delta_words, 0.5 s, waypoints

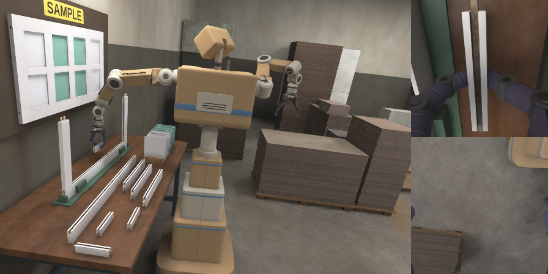R 572 316 1666, 0 100 0, -100 0 -1, 126, tips 0 -74 146, 0 74 147. L -630 643 1596, -1 100 0, -100 -1 7, 11, tips 0 13 145, 0 -15 146. Base. Camera 1453, 3 30 95, 99 -11 0

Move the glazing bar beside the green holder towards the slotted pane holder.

R away 1 tipaway 0 L right 90 up 31 away 51 tipright 1 close 11t500470482i500544468 B500500500
